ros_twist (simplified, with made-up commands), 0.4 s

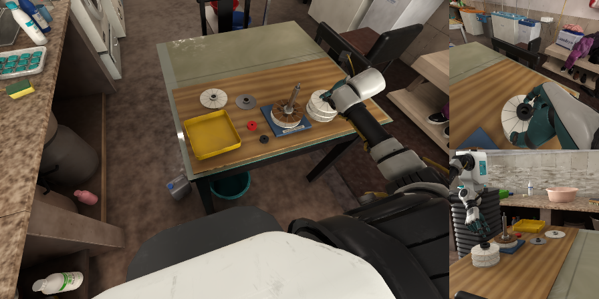R 492 -604 144, 47 16 -87, 32 -95 0, 41, tips 15 8 124, 15 85 126, 7 43 73, -10 41 63, -22 40 56. Base. Camera 69 -28 670, 48 -16 -86, -31 -95 0

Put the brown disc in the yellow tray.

twist: {linear: {x: -0.050, y: 0.204, z: -0.053}, angular: {x: -0.01, y: -0.01, z: 0.03}}
gripper: {position: 0.041}
thumb: {thumb_x: 0.000, thumb_y: 0.000, thumb_z: 0.000}
index: {index_x: 0.000, index_y: 0.000, index_z: 0.000}
middle: {middle_x: 0.000, middle_y: 0.000, middle_z: 0.000}
ring: {ring_x: 0.000, ring_y: -0.002, ring_z: 0.004}
little: {little_x: -0.001, little_y: 0.000, little_z: 0.004}
cmd_vel: {linear: {x: 0.000, y: 0.000}, angular: {z: 0.000}}
